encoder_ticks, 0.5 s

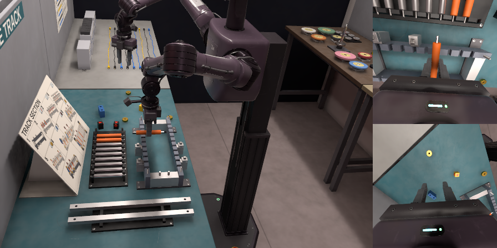R joints 141 50 -141 105 -74 27 75, 474 -314 218, 0 1 -100, -86 50 0, 40. L joints 114 29 -124 121 -61 7 -2, 386 107 91, 1 0 -100, 0 -100 0, 17. Torso joints 787. Base. Camera 499 1299 898, -18 -82 -53, -98 17 8
3648,2612,447,3238,1208,2356,2901,40,3349,2377,641,3424,1350,2128,2022,17,787,0,0,2048

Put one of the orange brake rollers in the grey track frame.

3647,2611,447,3237,1208,2356,2901,40,3351,2437,609,3521,1357,2070,2041,0,787,0,0,2048
